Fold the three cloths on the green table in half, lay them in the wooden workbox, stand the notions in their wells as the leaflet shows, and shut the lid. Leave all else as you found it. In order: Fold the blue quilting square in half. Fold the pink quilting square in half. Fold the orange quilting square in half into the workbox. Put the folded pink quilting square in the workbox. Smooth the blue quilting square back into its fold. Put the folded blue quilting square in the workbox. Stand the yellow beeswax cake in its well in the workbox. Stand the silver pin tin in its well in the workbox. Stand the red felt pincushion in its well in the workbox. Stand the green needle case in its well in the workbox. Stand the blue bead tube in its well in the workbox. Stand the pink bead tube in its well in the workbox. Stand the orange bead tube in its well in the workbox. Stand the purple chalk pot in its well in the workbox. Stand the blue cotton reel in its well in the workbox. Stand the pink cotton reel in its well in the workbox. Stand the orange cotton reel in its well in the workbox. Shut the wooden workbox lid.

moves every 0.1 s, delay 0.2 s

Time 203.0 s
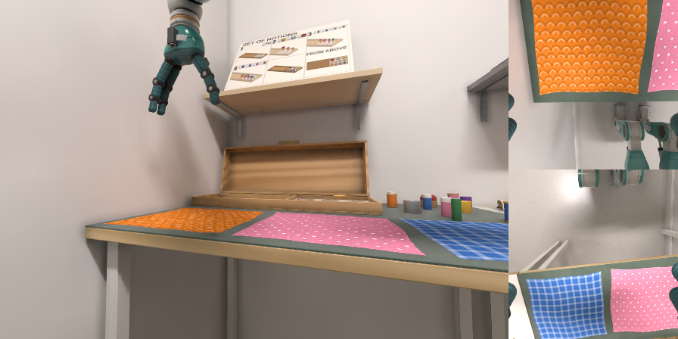C498 R545437281499600500408499539126t500425646i512574647m488574647e601415245 L462460361500600500592500460126t500575645i512426647m488426647e498428302 E523498

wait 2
L500501500
R500501500e502497499 Le501498500
Re502495499
Re503494498 Le502495499
Re503494498 Le502496499
Re503493498 Le502494499
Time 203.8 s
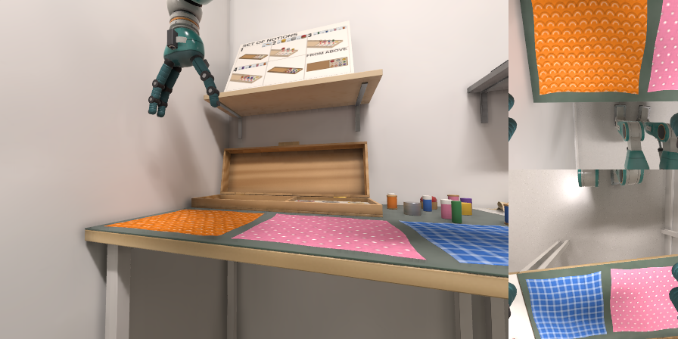C498 R545439281499600500408499539126t500425646i512574647m488574647e601415245 L462461361500600500592500460126t500575645i512426647m488426647e498428302 E523498

Re504492498 L500501500e503493499
Re504490498 Le503493499
R500501501e504489497 Le503492499
Re505488497 Le503491499
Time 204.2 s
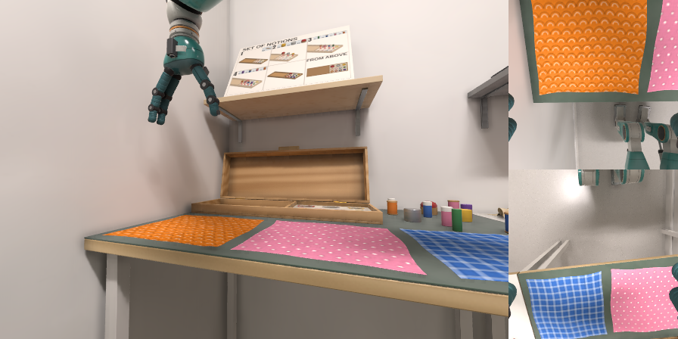C497 R549440277499600500409499540126t500425646i512574647m488574647e606414240 L467463358500600500591500459126t500575645i512426647m488426647e503427298 E523498

Re505487497 Le503490499
Re505486497 Le503490499
Re505486496 Le503490499
Re504486497 Le503490499
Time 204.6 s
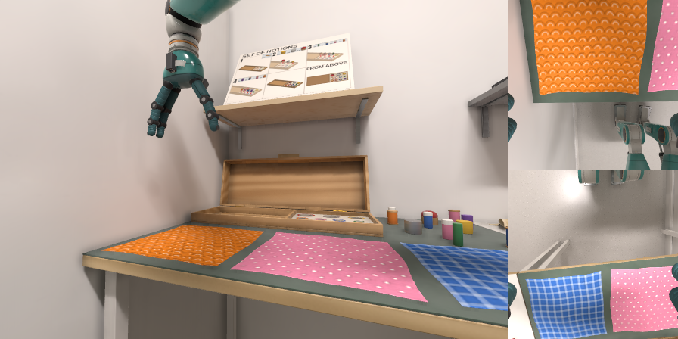C498 R553451284499600500408499540126t500425646i512574647m488574647e611420245 L470474364500600500591500459126t500575645i512426647m488426647e508434304 E523498

R500501500e504486497 L500501500e502490499
Re503485497 Le502489499
Re503484497 Le502489499
Re503483496 Le501488498
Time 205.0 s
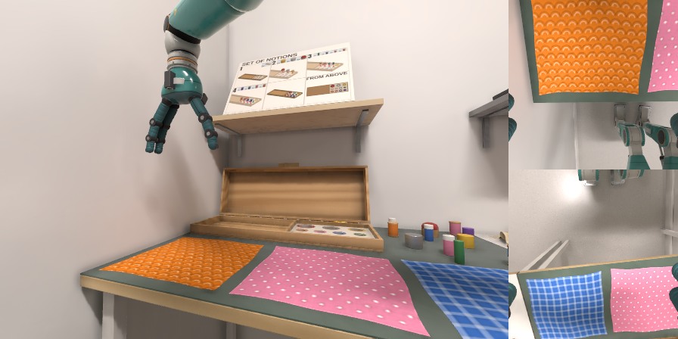C497 R548461280499600500408499539126t500425646i512574647m488574647e609423241 L465483361500600500592500460126t500575645i512426647m488426647e505439300 E523498

Re502483496 Le500488498
Re502484496 L500501500e500489498
Re501483496 Le499489498
Re500482496 Le498488498
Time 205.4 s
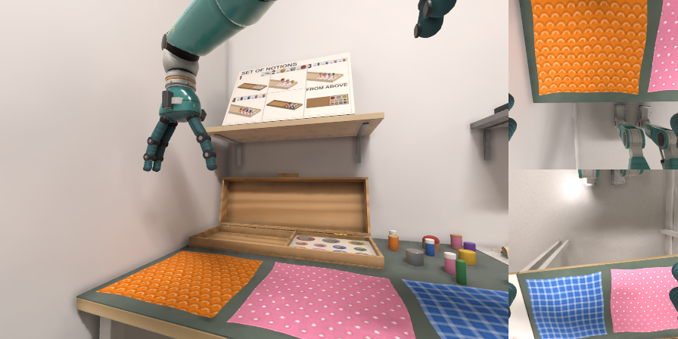C498 R550471280499600500408499539126t500425646i512574647m488574647e611425239 L466493360500600500592500460126t500575645i512426647m488426647e506444299 E523498

Re499481495 Le497487497
R501500500e498481495 L500500500e496487497
Re497480494 Le495486496
Re496479494 Le493485495
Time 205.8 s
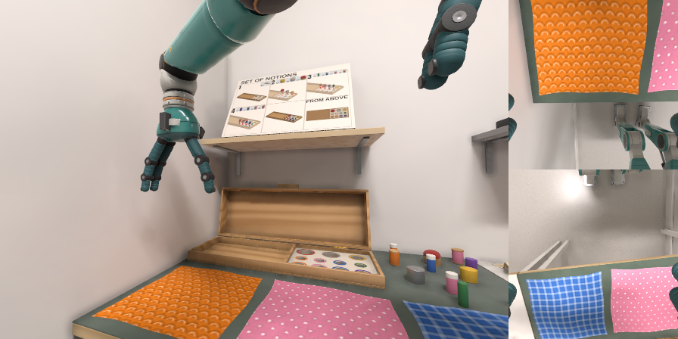C499 R547481278499600500408499539126t500425646i512574647m488574647e609428236 L463504357500600500592500461126t500575645i512426647m488426647e503449295 E523498

Re495482494 L500500500e493488496
R500499500e496486495 Le494491496
Re496491496 L500501500e495494497
Re496491496 L500497500e496493496
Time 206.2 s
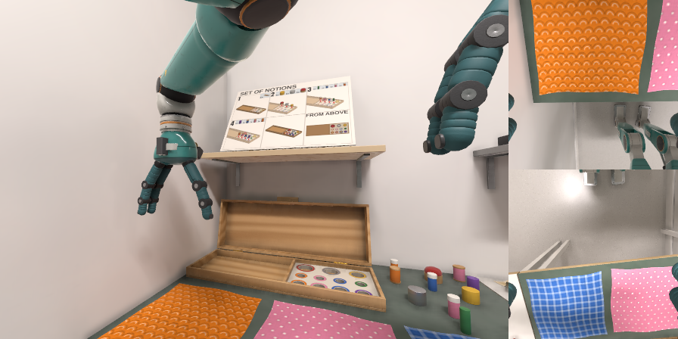C497 R546492277499600500408499539126t500425646i512574647m488574647e606430232 L461514357500600500592500461126t500575645i512426647m488426647e499454293 E523498

Le496495497
R500498500
L500498500
hold
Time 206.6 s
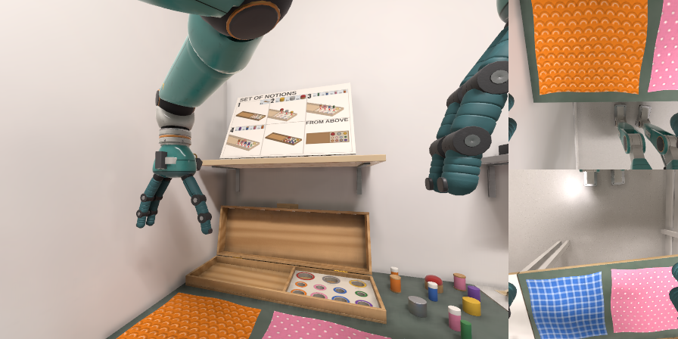C497 R546497276499600500408499539126t500425646i512574647m488574647e604432229 L462519357500600500592500460126t500575645i512426647m488426647e497457291 E523498

hold
hold
hold
L500499500
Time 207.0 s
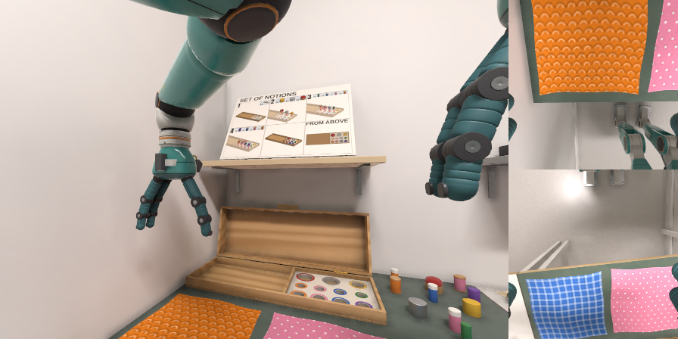C497 R546498277499600500408499539126t500425646i512574647m488574647e604433229 L462520357500600500592500460126t500575645i512426647m488426647e497458291 E523498

E500512
hold
hold
hold
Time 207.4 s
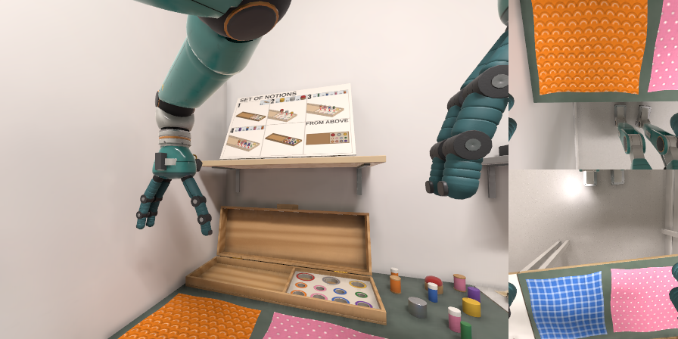C497 R546498276499600500408499539126t500425646i512574647m488574647e604433229 L462520357500600500592500460126t500575645i512426647m488426647e497458291 E523498

hold
hold
R503504500500496500500t500506500i500494500m500494500 L502500499500502500500t500494500i500506500m500506500
R506508500500492500500t500512500i500488500m500488500 L505501497500504500500t500488500i500512500m500512500
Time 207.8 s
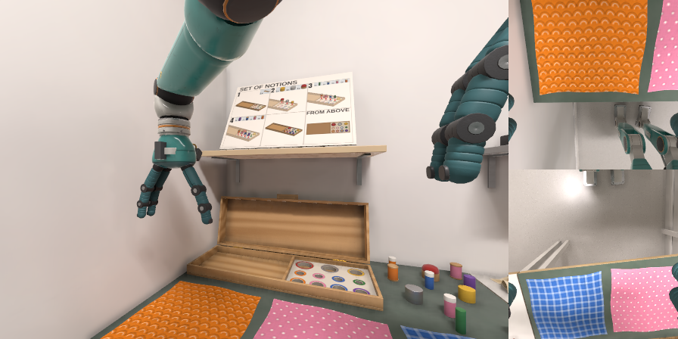C500 R546497276499600500408499540126t500425646i512574647m488574647e604432229 L462519356500600500592500460126t500575645i512426647m488426647e497457291 E523500

R509511501500490500500t500511500i500489500m500489500 L507502496500506500500t500489500i500512500m500512500
R510512501500489500500t500509499i500490499m500490499 L507503496500506500500t500490500i500511500m500511500
R510513502500488499500t500507500i500489500m500489500 L507503495500507500500t500493500i500511500m500511500
R511515502500487499500t500506500i500489500m500489500 L508503495500508500500t500494500i500511500m500511500
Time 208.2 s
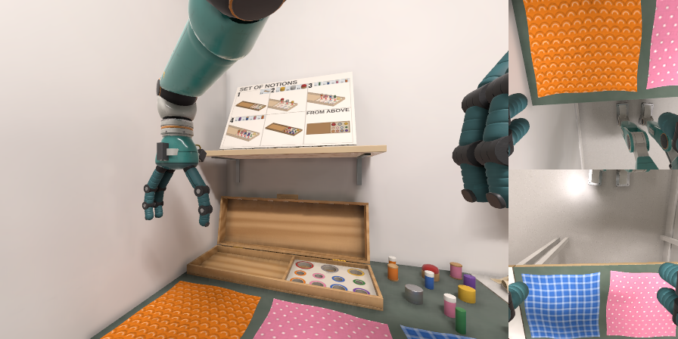C500 R548500276499600500404499529108t500437646i512562647m488562647e606434229 L464520355500600500589500454108t500563646i512438647m488438647e498457290 E523500

R512516502500486500500t500506500i500488500m500488500e506508497 L509503495500508500500t500495500i500511500m500511500
R513517502500484500500t500507500i500489500m500489500 L509504494500508500500t500494500i500511500m500511500
R514517502500483500500t500507500i500489500m500489500 L510504493500509500500t500493500i500511500m500511500
R515520501500483500500t500508500i500488500m500488500 L510507493500510500500t500492500i500511500m500511500
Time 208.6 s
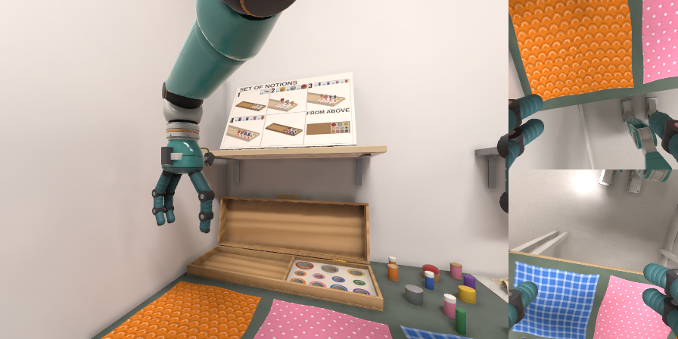C500 R553507277499600500400499509087t500445646i512548647m488548647e609439228 L468522353500600500583500444087t500556646i512451647m488451647e500458287 E523500

R515519502500482500500t500509500i500495500m500495500 L511505494500510500500t500491500i500505500m500505500
R516520503500482500500t500509500i500495500m500495500 L511504493500510500500t500491500i500505500m500505500
R516521503500482500500t500509500i500497500m500497500 L511505493500510500500t500491500i500504500m500504500
R516521502500481500500t500509500 L512504493500510500500t500491500e506498491
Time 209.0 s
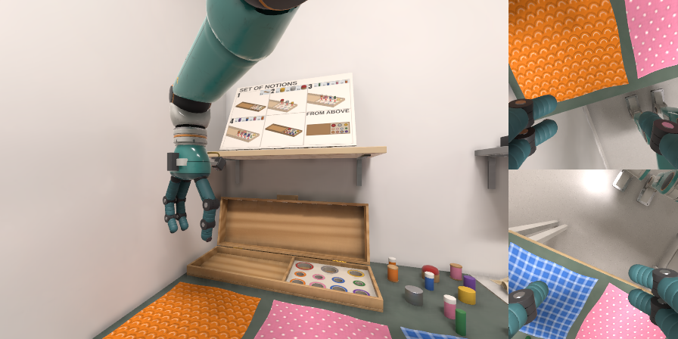C500 R566517276499600499402499482066t500454646i512538647m488538647e618446225 L478526348500600500574500433068t500546646i512462647m488462647e509461282 E523500

R516521502500481499500t500505499i500494499m500494499 L512505493500511500500t500498499i500504499m500504499
R516521503500481499500t500502500i500499500m500499500e506509496 L511505492500511500500t500491498i500509498m500509498
R516521503500481500500t500501500e505509496 L511505492500510500500t500497500i500502500m500502500
R516520502500481500500t500501500 L512505493500510500500t500498500i500498500m500498500
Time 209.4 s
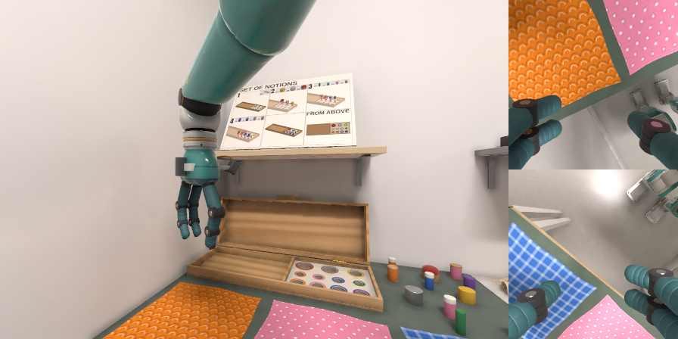C500 R566525279500600499410500456053t500463645i512533646m488533646e615451225 L477527347500600500563500422055t500538646i512466646m488466646e506460279 E523500

R516519502501482500500 L511505494500510500500i500496501m500496501
R515520502500483500500 L510505493500510500500t500501500
R514519502500483500500 L510504494500509500500
R513517502500484500500 L510504494500509500500i500499500m500499500
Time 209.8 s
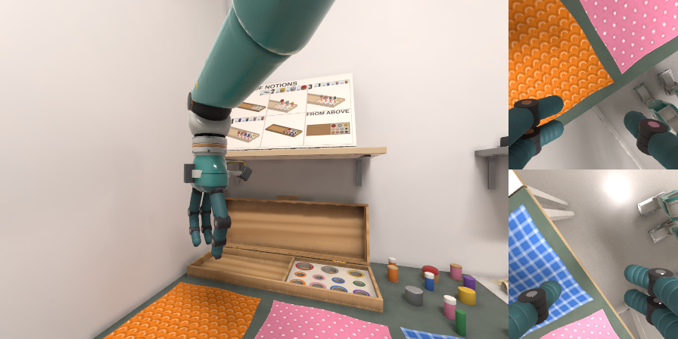C500 R573534280500600500426500433053t500464645i512534647m488534647e617455224 L481530344500600500550500413051t500535645i512467646m488467646e508461276 E523500

R512516502500485499500 L509504494500508500500
R512515502500486499500 L508504494500508500500
R511514502500487500500 L508504495500507500500
R510513501500489500500 L507503496500506500500
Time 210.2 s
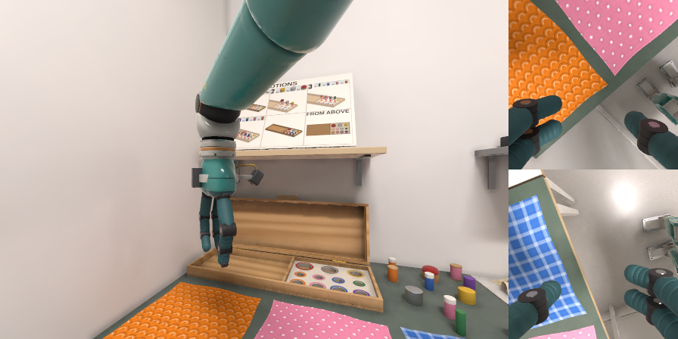C500 R579542281501600500443500417053t500464645i512534647m488534647e619460223 L485531341500600501539501408053t500535645i512466647m488466647e510463272 E523500

R508511501501490500500 L506503497500506500500
R507509501500491500500 L505503497500505500500
R505505501500495500500 L503501498
L501500499
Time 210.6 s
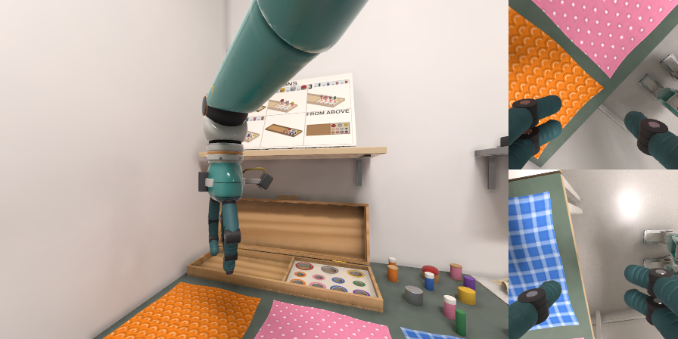C500 R589548280500600500458500409053t500464645i512534647m488534647e626464220 L495534337500600501530501405053t500535645i512466647m488466647e518465268 E523500

hold
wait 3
L499500501
L498499502
L496499502499500501500
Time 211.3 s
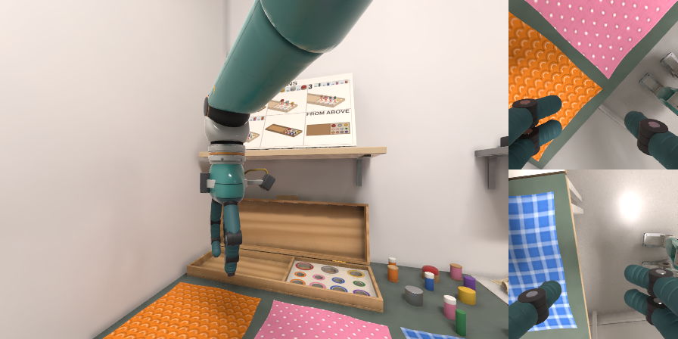C500 R584548282500600500460500408053t500464645i512534647m488534647e620464222 L489533339500600501529501404053t500535645i512466647m488466647e512464269 E523500

L495499503499500502500
L494499504500500503500e500507503
Re499497501 L494498504500500503500e500511503
L493498503499500504500e500511504
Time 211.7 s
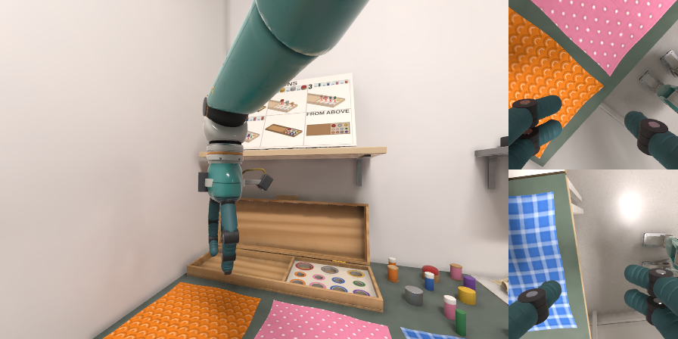C500 R584548282500600500460500408053t500464645i512534647m488534647e620464222 L487533340498600500529500404053t500535645i512466647m488466647e512464270 E523500

L491497504499500504500e499510504
L491499504499500505500e498513505
L491497505499500505500e498513505
L490498504499500506500e498514505
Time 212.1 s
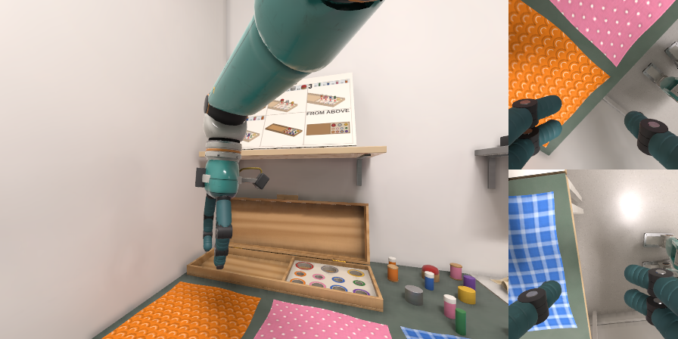C500 R584548282500600500460500408053t500464645i512534647m488534647e620463222 L484532341493600499529501404053t500535645i512466647m488466647e512468272 E523500

L490499504498500507500e498517505
R500499500 L491495504499501508500e497517504
L491497503498500508500e497518504
L492496503499500508500e497518504
